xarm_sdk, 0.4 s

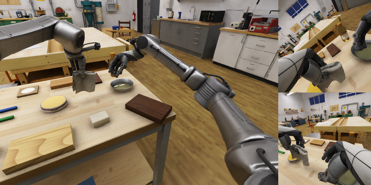R 792 -241 153, -9 64 -77, 99 14 0, 40, tips 14 22 134, 25 79 136, 7 79 135, -11 79 131. L 815 -89 159, 5 1 -100, -100 3 -5, 0, tips 18 -43 132, 25 -59 135, 7 -60 134, -11 -56 132. Camera 137 -44 448, 75 -39 -53, -46 -89 0
right.set_servo_cartesian([791.9, -240.8, 153.1, 179.7, -40.1, 98.4])
right.set_gripper_position(330)
right.move_thumb(13.9, 22.3, 134.0)
right.move_index(24.7, 78.7, 135.7)
right.move_middle(6.7, 78.8, 135.5)
right.move_ring(-11.2, 79.3, 131.4)
left.set_servo_cartesian([815.3, -89.5, 159.2, -177.1, 0.9, -91.6])
left.set_gripper_position(0)
left.move_thumb(17.5, -43.5, 132.5)
left.move_index(24.7, -58.9, 134.8)
left.move_middle(6.7, -59.8, 134.0)
left.move_ring(-11.2, -56.2, 131.6)

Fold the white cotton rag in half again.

right.set_servo_cartesian([792.0, -239.8, 153.4, 179.7, -40.0, 98.3])
right.set_gripper_position(328)
right.move_thumb(13.9, 22.6, 134.0)
right.move_index(24.7, 79.2, 135.9)
right.move_middle(6.7, 78.9, 135.4)
right.move_ring(-11.3, 79.1, 131.2)
left.set_servo_cartesian([816.3, -88.7, 159.3, -176.9, 2.9, -91.6])
left.move_thumb(17.5, -52.4, 129.5)
left.move_index(24.0, -52.2, 132.6)
left.move_middle(6.7, -57.6, 133.1)
left.move_ring(-11.2, -55.7, 131.6)
